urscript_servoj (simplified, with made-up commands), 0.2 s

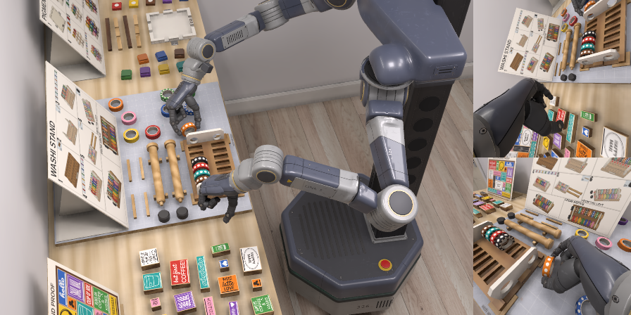R joints 36 52 -74 77 71 -49 19, 565 -28 43, -18 53 -83, 95 32 0, 29, tips 15 16 124, 15 74 125, 6 45 62, -10 42 56, -22 41 51. L joints 77 72 -74 97 75 -66 -33, 521 369 162, 22 26 -94, -75 66 0, 34, tips 15 -13 124, 15 -80 126, 6 -44 74, -10 -40 66, -21 -39 60. Torso joints 544. Base. Camera 567 1299 1476, -7 -64 -77, -99 13 -2
right: servoj([0.6348, 0.9025, -1.2931, 1.3405, 1.2352, -0.8635, 0.3257])
right: rq_move(179)
right: set_thumb([0.015, 0.016, 0.124])
right: set_index([0.015, 0.074, 0.125])
right: set_middle([0.006, 0.045, 0.062])
right: set_ring([-0.010, 0.042, 0.056])
right: set_little([-0.022, 0.041, 0.051])
left: servoj([1.3430, 1.2600, -1.2894, 1.6883, 1.3057, -1.1519, -0.5817])
left: rq_move(165)
left: set_thumb([0.015, -0.013, 0.124])
left: set_index([0.015, -0.080, 0.126])
left: set_middle([0.006, -0.044, 0.074])
left: set_ring([-0.010, -0.040, 0.066])
left: set_little([-0.021, -0.039, 0.060])
set_torso([0.544])
set_base([0.000, 0.000, 0.0000])

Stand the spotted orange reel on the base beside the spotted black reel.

right: servoj([0.5988, 0.9580, -1.3422, 1.3981, 1.0511, -0.9006, 0.4766])
right: rq_move(168)
right: set_thumb([0.015, 0.013, 0.124])
right: set_index([0.015, 0.077, 0.125])
right: set_middle([0.006, 0.045, 0.063])
right: set_ring([-0.010, 0.043, 0.056])
left: set_index([0.015, -0.081, 0.126])
left: set_middle([0.006, -0.043, 0.074])
set_base([0.000, 0.000, -0.0001])
